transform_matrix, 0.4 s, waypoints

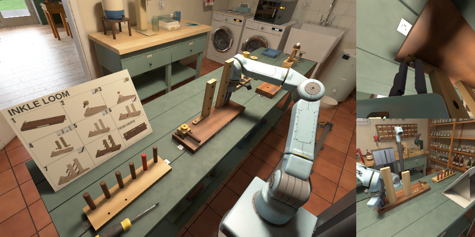R 505 -234 53, -1 3 -100, -73 68 3, 17. Camera 140 576 601, 51 -57 -65, -72 -70 5
matrix: -0.685 -0.728 -0.012 0.505 -0.728 0.685 0.031 -0.234 -0.015 0.030 -0.999 0.053; gripper: 0.017

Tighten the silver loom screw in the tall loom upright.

matrix: -0.041 -0.999 -0.016 0.504 -0.999 0.040 0.031 -0.238 -0.030 0.017 -0.999 0.053
